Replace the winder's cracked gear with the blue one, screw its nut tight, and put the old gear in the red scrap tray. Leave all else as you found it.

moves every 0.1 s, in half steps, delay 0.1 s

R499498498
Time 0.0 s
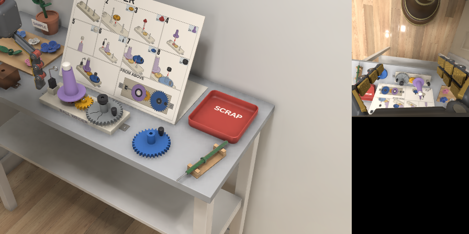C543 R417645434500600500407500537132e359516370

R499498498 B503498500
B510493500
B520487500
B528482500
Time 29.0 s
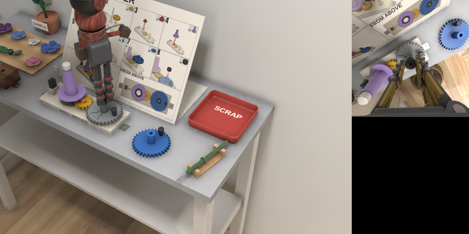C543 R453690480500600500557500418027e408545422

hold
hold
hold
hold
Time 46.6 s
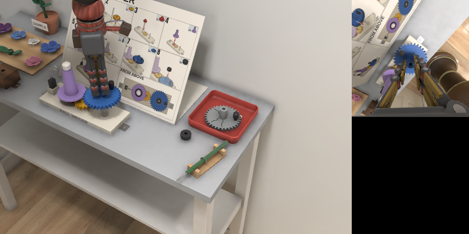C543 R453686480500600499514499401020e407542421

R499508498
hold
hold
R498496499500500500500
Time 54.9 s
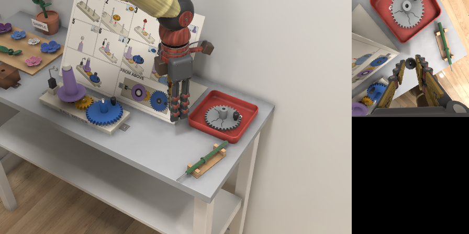C543 R497689465501600500542500409027e429553416

R393484532499486502500
R393486534499486502500
R391486534499484502500
R393488534499484502500
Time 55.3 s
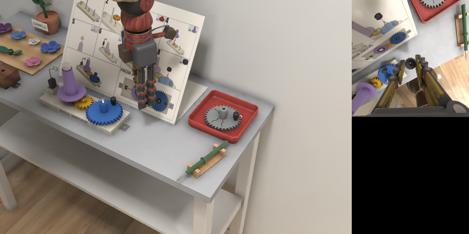C543 R475686472500600499552499414027e417546419

R397494533501486502500
R405506527501486502500
R434518519499488502500
R464524511500490500500
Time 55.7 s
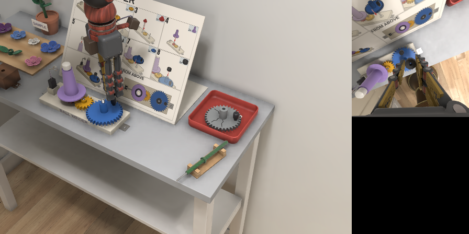C543 R457686478500600499559499419027e409543421

R486518504
R496506499502498501500
hold
hold
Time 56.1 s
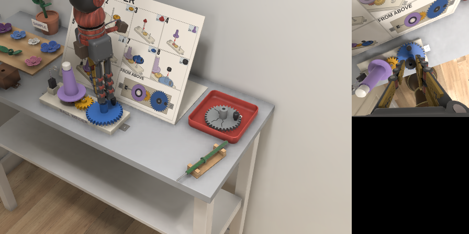C543 R453690480500600499563499422027e408545423

hold
R498498499
R498500499
R499502498
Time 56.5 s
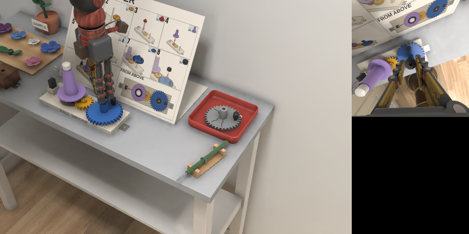C543 R453690480500600500563500422027e408545423

R499504498
R499506498
R498508499
R498508499
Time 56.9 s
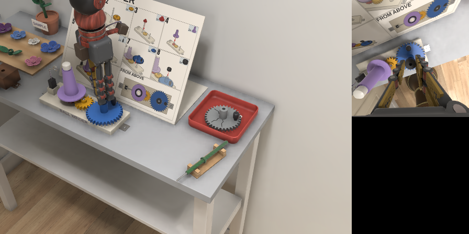C543 R453691480500600500563500422027e408546423

R498506499
R498502499
R498500499500524500500
R498500499500568500500
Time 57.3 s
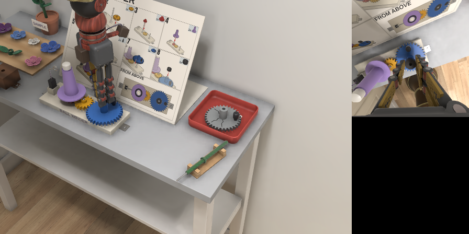C543 R453693480500600499562500422027e409547424

R498500499500604500500
R498500499500618500500
R498500499500620500500
R499500498500620500500
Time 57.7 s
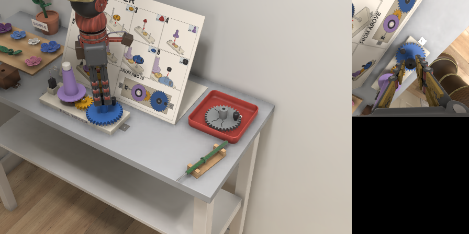C543 R453693480500600499507499400027e409547424

R499500498500620500500
R499500498500620500500
R496500499500620500500
R496500499500620500500
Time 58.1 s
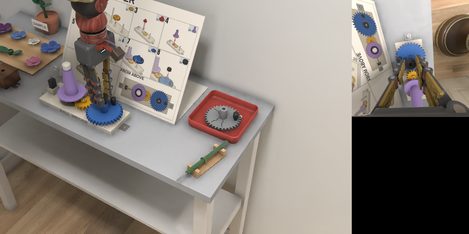C543 R453693480500600500431500428027e409547424

R496500499500620500500
R496500499500620500500
R496500499500620500500
R496500499500620500500
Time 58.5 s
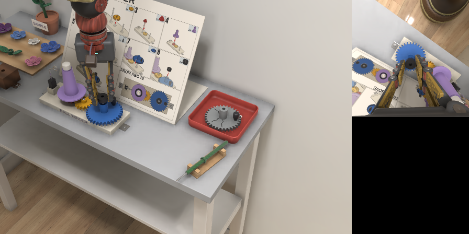C543 R453693480500600500401500514027e409547424

R496500499500620500500
R496500499500620500500
R496500499500620500500
R498500499500620500500
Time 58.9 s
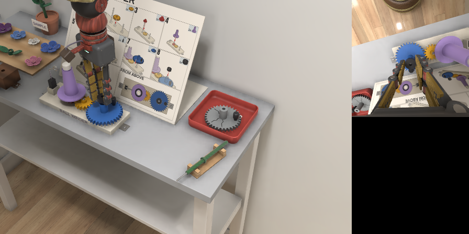C543 R453693480500600499444500583027e409547424

R498500499500620500500
R498500499500620500500
R498500499500618500500
R498500499500618500500
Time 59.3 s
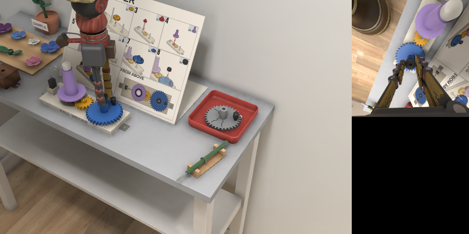C543 R453693480499600500514501599027e409547424

R498500499500620500500
R498500499500620500500
R498500499500620500500
R500500500500620500500
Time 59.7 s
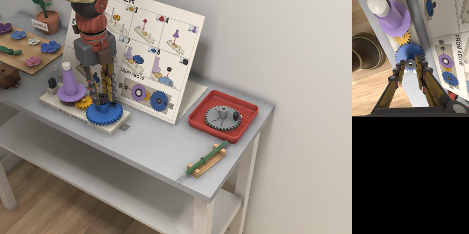C543 R453693480500600500588500548027e409547424

R500500500500620500500
R500500500500620500500
R500500500500594500500
R500500500500550500500
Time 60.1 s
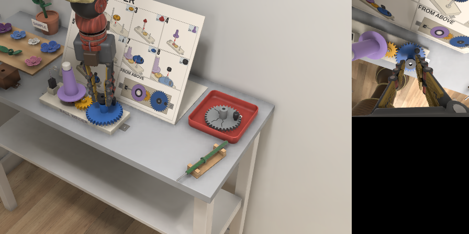C543 R453693480500600500597500476027e409547424

R500500500500516500500
hold
hold
R501500498500500500514
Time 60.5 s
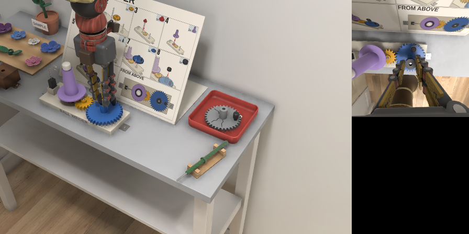C543 R453693480500600499590500456027e409547424

hold
hold
hold
hold
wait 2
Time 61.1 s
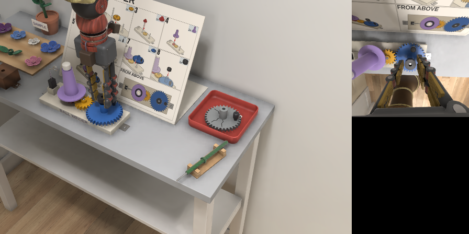C543 R453694480500600499590500456039e409547424

hold
R498496499500476500500
R498498499500432500500
R498498499500396500500
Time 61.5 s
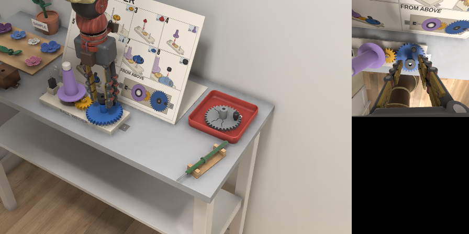C543 R453694480500600499597500475042e409547424

R499496498500384500500
R499496498502382501500
R499496498502384501500
R499496498500384500500
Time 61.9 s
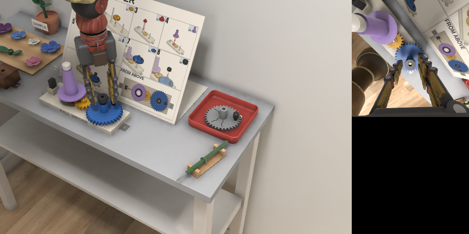C543 R453694480499600500589501545042e409547424

R498496499500382500500
R498496499500382500500
R499498498500384500500
R499496498500384500500
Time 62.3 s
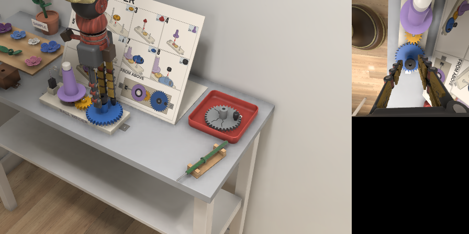C543 R453694480500600500527500596042e409547424

R499496498500382500500
R500496500500382500500
R498498499500382500500
R498498499500384500500
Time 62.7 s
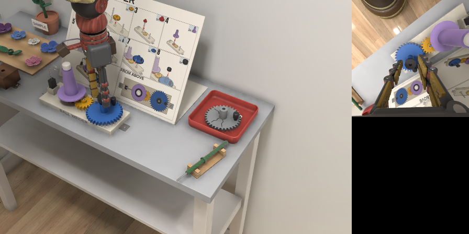C543 R453694480500600499447500585042e409547424

R499496498500384500500
R499496498500384500500
R499496498500382500500
R499496498500382500500
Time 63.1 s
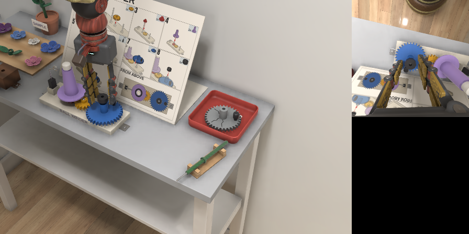C543 R453694480500600499402500519042e409547424

R498496499500382500500
R498496499500384500500
R498498499500384500500
R499498498500408500500
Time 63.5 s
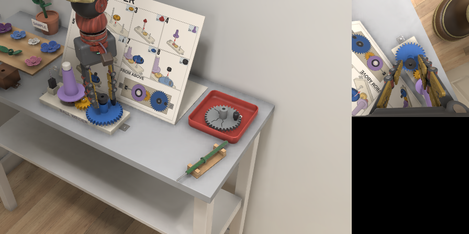C543 R453694480500600499426499433042e409547424

R499496498500452500500
R499496498500486500500
hold
R499498498500500500477
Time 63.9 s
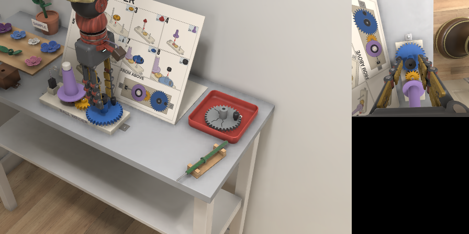C543 R453694480500600499443499418042e409547424

hold
hold
hold
hold
hold
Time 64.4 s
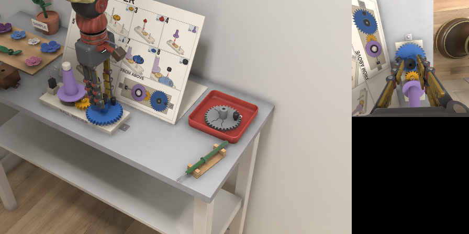C543 R453694480500600499443499418031e409547424

hold
hold
hold
hold
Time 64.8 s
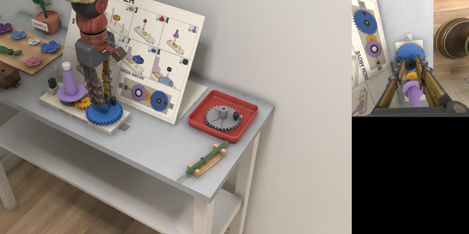C543 R453694480500600499443499418027e409547424

R498496499500526500500
R498496499500570500500
R498496499500602500500
R498496499500614500500
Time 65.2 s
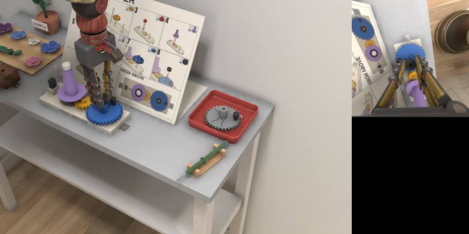C543 R453694480500600499426499432027e409547424

R498496499500618500500
R498496499500618500500
R498496499500618500500
R498496499500616500500
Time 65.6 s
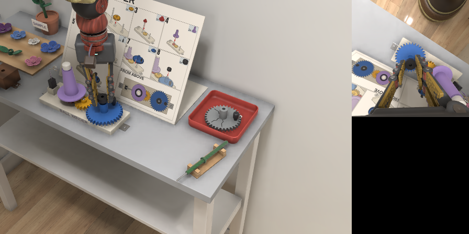C543 R453694480499600499400499507027e409547424

R498496499500616500500
R500496500500618500500
R500496500500618500500
R500496500500618500500
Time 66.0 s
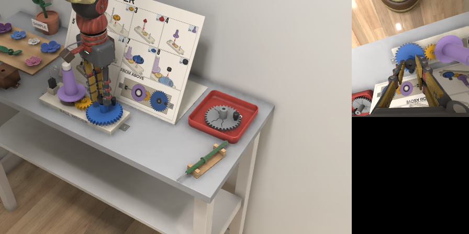C543 R453694480499600500438500578027e409547424

R500496500500618500500
R500496500500618500500
R500496500498616499500
R500496500498616499500
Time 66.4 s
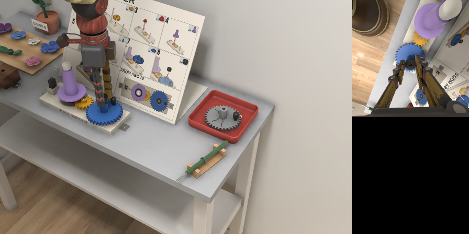C543 R453694480499600500526500596027e409547424

R501496498500618500500
R501496498501618498500
R501496498498616499500
R501496498500616500500
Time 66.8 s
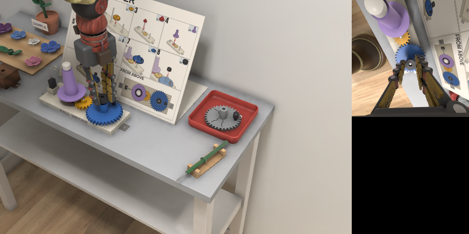C543 R453694480499600500584500555027e409547424

R501496498500618500500
R499496498500618500500
R499496498500592500514
R499496498500548500500
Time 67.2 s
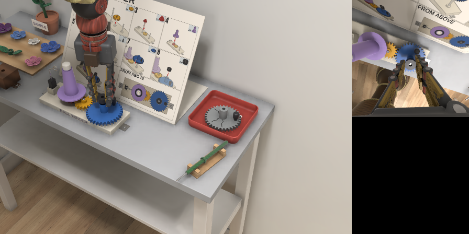C543 R453694480500600500597500476027e409547424

hold
R499496498500502500500
hold
hold
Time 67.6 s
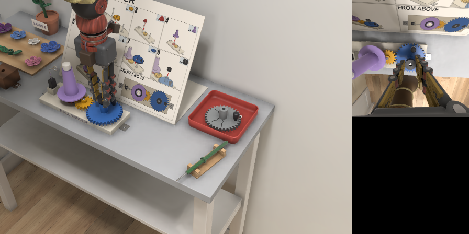C543 R453694480500600500589500455028e409547424

hold
hold
R498498499500474500500
R498496499500430500500
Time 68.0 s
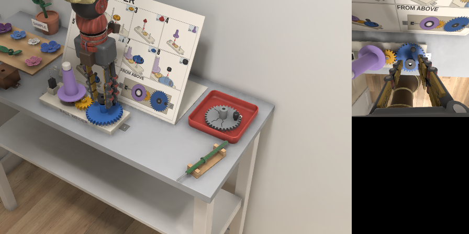C543 R453694480500600500590500456041e409547424

R499496498500398500500
R499496498500386500500
R499498498500382500500
R498498499500382500500
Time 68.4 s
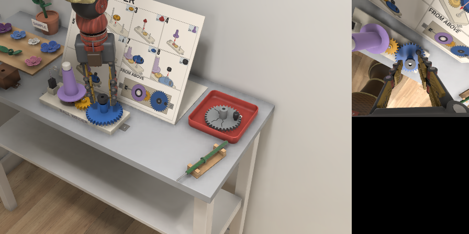C543 R453694480500600500597501525041e409547424

R498496499500382500500
R499496498500384500500
R499496498500384500500
R499498498500382500500
